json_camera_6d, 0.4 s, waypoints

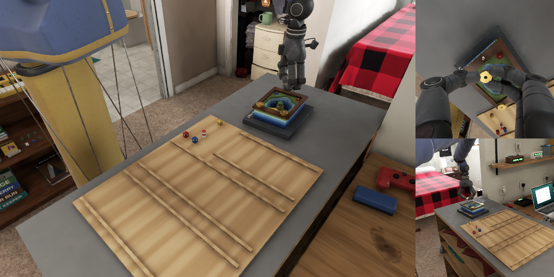R 287 -190 964, 4 77 63, 15 62 -77, 12, tips 0 -19 158, 15 16 160, -15 15 160. Camera 1438, -4 -78 -63
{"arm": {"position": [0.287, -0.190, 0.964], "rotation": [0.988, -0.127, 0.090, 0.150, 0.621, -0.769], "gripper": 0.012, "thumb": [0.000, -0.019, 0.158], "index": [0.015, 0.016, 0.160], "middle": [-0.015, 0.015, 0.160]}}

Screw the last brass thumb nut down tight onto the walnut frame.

{"arm": {"position": [0.306, -0.196, 0.974], "rotation": [0.900, -0.303, 0.315, 0.435, 0.556, -0.708], "gripper": 0.000, "thumb": [0.000, -0.015, 0.156], "index": [0.015, 0.012, 0.159], "middle": [-0.015, 0.010, 0.158]}}
